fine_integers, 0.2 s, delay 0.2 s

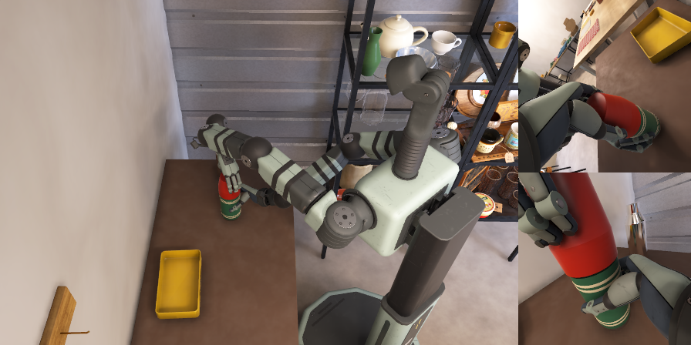R 524 245 74, 30 86 -41, 94 -33 0, 64, tips 13 0 105, 18 79 107, 4 75 106, -10 76 103. L 522 244 179, 0 -1 -100, 97 -26 1, 63, tips 13 -3 105, 18 -78 106, 3 -79 105, -11 -74 102. Base. Camera -346 823 1425, 51 -42 -76, -64 -77 0
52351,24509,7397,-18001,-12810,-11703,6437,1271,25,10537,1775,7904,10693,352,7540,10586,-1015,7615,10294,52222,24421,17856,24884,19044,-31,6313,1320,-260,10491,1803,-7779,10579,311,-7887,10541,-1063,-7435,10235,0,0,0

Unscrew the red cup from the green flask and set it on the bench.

52383,24524,7295,-18014,-12848,-11712,4943,1173,4848,9838,1774,5616,10791,346,5550,10238,-964,6517,10285,51976,24401,17882,18341,25414,-58,4744,1378,-2571,10363,1687,-6383,10578,315,-7175,10539,-1066,-7137,10235,2,-18,1
